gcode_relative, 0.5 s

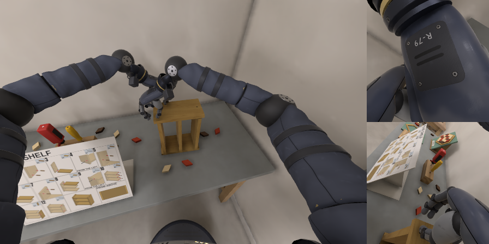R 513 125 294, 1 0 -100, 1 100 0, 20, tips 14 30 123, 24 65 125, 6 65 125, -10 40 66, -22 39 59. L 605 101 295, 2 0 -100, -33 94 0, 21, tips 13 -27 124, 23 -63 125, 6 -63 125, -10 -40 65, -22 -39 59. Base. Head 0 47. Camera 121 -2 674, 69 0 -73, 0 -100 0

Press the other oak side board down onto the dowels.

T1 G91 G1 X0.6 Y-0.4 Z-4.7 A0.0 B0.0 C0.0 S22.5
T1 M100 (thumb) 0.4 -1.0 1.1
T2 G91 G1 X0.1 Y-0.4 Z-4.7 A0.0 B0.0 C0.0 S19.2
T2 M100 (thumb) -0.8 10.2 2.9
T2 M100 (index) 1.3 -5.4 1.5
T2 M100 (middle) 0.6 -4.6 1.6
T2 M100 (ring) 0.1 0.1 0.2
T2 M100 (little) 0.1 0.0 1.4
M100 (base) 0.1 0.0 -0.1
